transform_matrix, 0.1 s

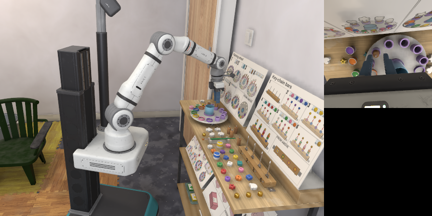R 547 391 96, 10 3 -99, 31 -95 0, 26. Base. Camera 473 -1038 655, -16 90 -41, 98 18 2
matrix: 0.947 0.306 0.097 0.547 0.304 -0.952 0.033 0.391 0.103 -0.001 -0.995 0.096; gripper: 0.026
base: 0.000 0.000 0.000

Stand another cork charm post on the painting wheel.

matrix: 0.945 0.305 0.117 0.559 0.303 -0.952 0.039 0.353 0.123 -0.002 -0.992 0.102; gripper: 0.030
